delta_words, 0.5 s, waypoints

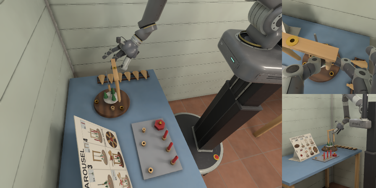R -115 521 635, -61 72 -33, -48 0 88, 11, tips 0 -18 175, 30 94 176, 0 16 177, -30 95 176. Base. Camera 774, 5 76 65, 100 -6 0

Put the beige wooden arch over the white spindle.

R left 47 down 8 away 5 tipleft 1 close 11t500522489i500500500m500465481r500500500
